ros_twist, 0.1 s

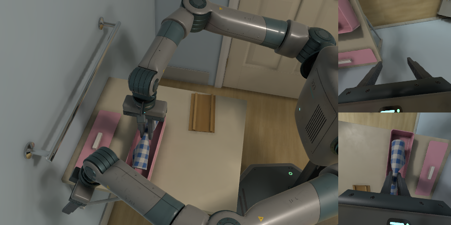R 653 -17 111, 0 -1 -100, 97 -24 0, 17. L 873 189 93, 46 -12 -88, 24 97 0, 92. Base. Camera 616 648 1057, -3 -62 -78, -100 3 2

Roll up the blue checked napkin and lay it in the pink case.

right_twist: {linear: {x: -0.027, y: -0.093, z: -0.001}, angular: {x: 0.00, y: 0.00, z: 0.00}}
right_gripper: {position: 0.011}
left_twist: {linear: {x: 0.000, y: -0.003, z: 0.001}, angular: {x: 0.00, y: 0.00, z: 0.00}}
left_gripper: {position: 0.092}
cmd_vel: {linear: {x: 0.000, y: 0.000}, angular: {z: 0.00}}
